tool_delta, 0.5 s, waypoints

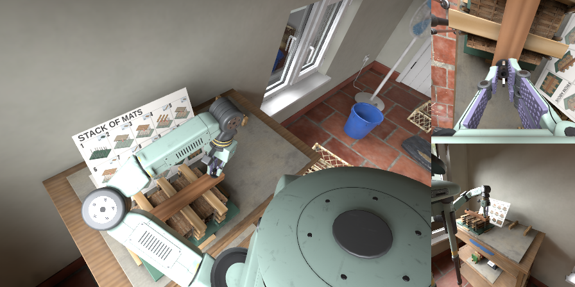R 76 700 490, 0 100 0, -84 0 55, 15. Base. Camera 891, 8 76 65, 99 -11 0

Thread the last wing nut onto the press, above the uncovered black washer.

R500500502500500506538 B500500500
